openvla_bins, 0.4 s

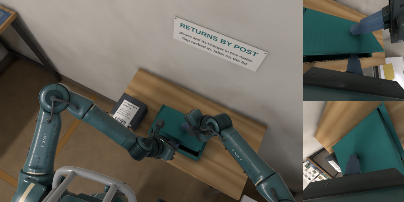R 129 98 971, -40 12 91, 54 83 13, 0. L 93 167 965, 63 7 78, 67 45 -59, 0. Base. Camera 1055, -4 -40 -92

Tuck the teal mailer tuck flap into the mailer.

126 138 139 128 128 128 0 119 144 122 128 128 128 0 128 128 128
